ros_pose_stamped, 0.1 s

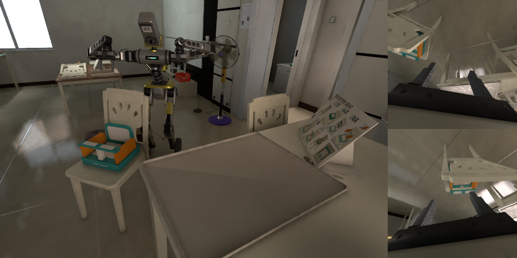R 387 -278 1044, 38 0 -93, 0 100 0, 80. L 393 271 1042, 38 0 -93, 0 100 0, 79. Base. Camera 1869 514 1335, -89 -7 -46, -9 100 2
right_pose: {position: {x: 0.3870, y: -0.2777, z: 1.0444}, orientation: {x: 0.001, y: 0.981, z: 0.000, w: 0.192}}
right_gripper: {position: 0.0800}
left_pose: {position: {x: 0.3929, y: 0.2713, z: 1.0424}, orientation: {x: 0.001, y: 0.982, z: -0.002, w: 0.191}}
left_gripper: {position: 0.0787}
base: {forward: 0.0000, left: 0.0000, turn_left: 0.000}

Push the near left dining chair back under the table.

right_pose: {position: {x: 0.3874, y: -0.2774, z: 1.0444}, orientation: {x: 0.001, y: 0.982, z: -0.001, w: 0.191}}
left_pose: {position: {x: 0.3925, y: 0.2720, z: 1.0423}, orientation: {x: 0.001, y: 0.981, z: -0.003, w: 0.192}}
base: {forward: 0.0000, left: 0.0000, turn_left: -0.074}
